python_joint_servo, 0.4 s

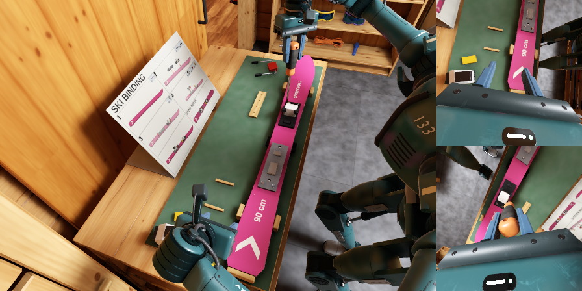R joints 103 48 -72 98 -68 110 -74, 422 -204 268, -6 16 -99, 74 67 6, 33. L joints 80 68 -68 86 -58 91 -71, 462 316 168, -2 -62 -79, -100 4 0, 56. Torso joints 359. Base. Camera 338 536 745, 28 -57 -77, -93 -36 -7
right.servo_j([1.797, 0.835, -1.260, 1.718, -1.178, 1.917, -1.288])
right.gripper.move(0.033)
left.servo_j([1.392, 1.193, -1.179, 1.508, -1.013, 1.591, -1.234])
left.gripper.move(0.056)
torso.move(0.359)
base.move(0.000, 0.000, 0.000)

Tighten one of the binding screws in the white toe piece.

right.servo_j([1.906, 0.936, -1.468, 1.841, -1.253, 1.865, -1.506])
right.gripper.move(0.000)
left.servo_j([1.389, 1.192, -1.180, 1.508, -1.013, 1.588, -1.237])
torso.move(0.360)
